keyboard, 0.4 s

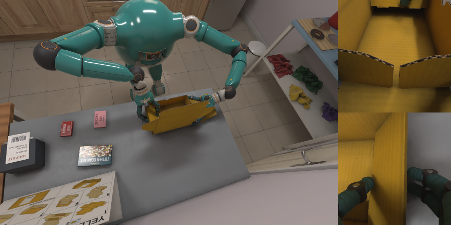R 17 757 314, 32 83 -46, -91 14 -38, 44, tips 0 -36 146, 12 25 147, -12 25 147. L 225 774 367, -82 48 -30, -33 3 95, 126, tips 0 84 139, 12 -80 141, -12 -79 142. Base. Camera 798, 14 90 41, 99 -15 0

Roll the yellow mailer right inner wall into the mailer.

R> a3 f8 k1 e3 j5 x8 index 0 -6 0 middle 0 -6 0
